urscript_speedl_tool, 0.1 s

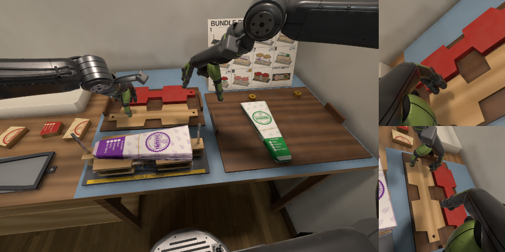R 35 286 383, -3 100 -1, -84 -1 55, 96, tips 15 -12 123, 23 102 125, 6 106 125, -10 41 66, -21 39 59. L -210 398 436, 0 100 1, 9 1 -100, 59, tips 15 -10 125, 24 -84 126, 6 -83 125, -10 -40 66, -21 -39 59. Base. Head -10 49. Camera 493, 0 76 65, 100 0 0

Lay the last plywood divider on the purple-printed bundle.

speedl(in_tool([-0.128, -0.084, 0.027, -0.03, -0.01, 1.37]), a=5) # right
rq_move(0) # right
set_thumb([0.000, 0.000, 0.000]) # right
set_index([0.000, 0.000, 0.000]) # right
set_middle([0.000, 0.000, 0.000]) # right
set_ring([0.000, 0.000, 0.000]) # right
set_little([0.000, 0.000, 0.000]) # right
speedl(in_tool([0.193, -0.085, 0.067, 0.00, 0.00, 0.00]), a=5) # left
rq_move(100) # left
set_thumb([0.000, 0.000, 0.000]) # left
set_index([0.000, 0.000, 0.000]) # left
set_middle([0.000, 0.000, 0.000]) # left
set_ring([0.000, 0.000, 0.000]) # left
set_little([0.000, 0.000, 0.000]) # left
set_base([0.000, 0.000, 0.00])
set_head([0.00, 0.00])
